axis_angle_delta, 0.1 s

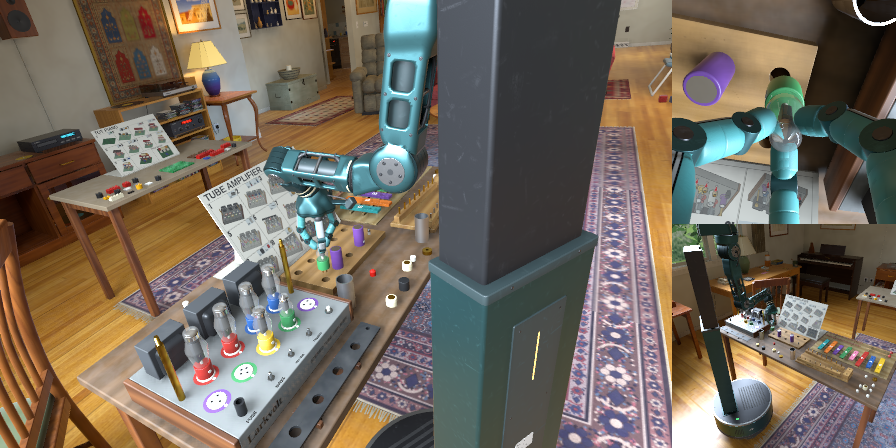R 355 103 130, 2 1 -100, -19 98 1, 14, tips 0 -15 152, 14 8 152, -13 7 152. Base. Camera -458 447 627, 80 -39 -45, -49 -86 -12

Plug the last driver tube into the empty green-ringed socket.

position: -2.8 0.5 3.7; rotation: 0.53 -0.84 -0.09 8.9; gripper: 0.0; thumb: 0.0 1.7 -0.9; index: -2.2 -1.3 -1.5; middle: 2.3 -1.3 -1.6
base: 0.0 0.0 0.0
